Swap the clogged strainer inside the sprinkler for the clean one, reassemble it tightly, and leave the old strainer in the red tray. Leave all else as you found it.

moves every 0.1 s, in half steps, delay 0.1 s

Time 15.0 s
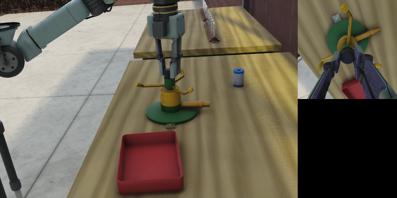C524 R508576462500600500592500461026e454533532

R502500500500396500500
R502500500500436500500
R502500500500476500500
hold
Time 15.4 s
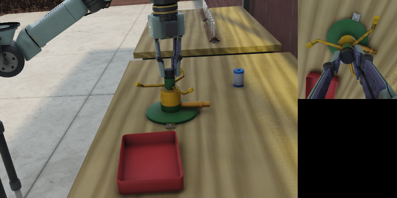C524 R508576462500600500596500527026e452530532

hold
R502500500500502500510
hold
hold
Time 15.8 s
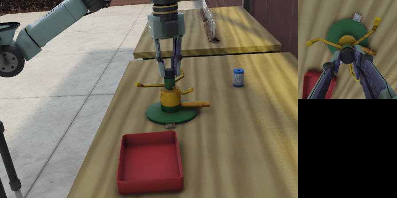C524 R508576462500600500596500529026e452530532

hold
R500500500500508500500
R500502500500546500500
R500502500500586500500e511524504
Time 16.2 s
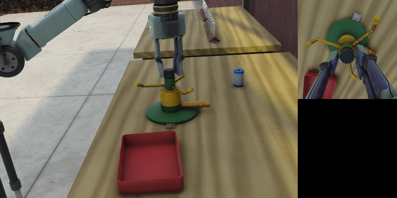C524 R508576462500600500596500527036e452530532

R500500500500606500500
R500500500500610500500
R500500500500612498500
R500500500500610500500
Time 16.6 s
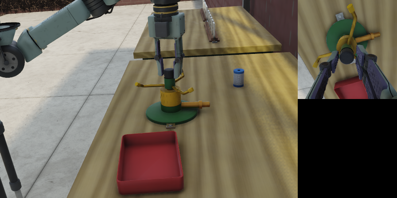C524 R508576462500600500590500456036e454535532

R500500500500608500500
R500500500500610500500
R500500500500608500500
R500500500500608500500
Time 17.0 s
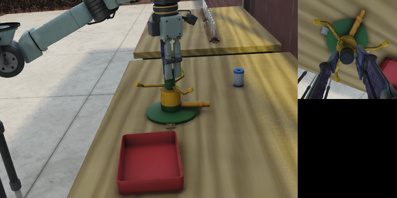C524 R508576462500600500527500404036e456539533

R500500500500608498500
R500500500500608498500
R500500500502608500500
R500500500502610500500
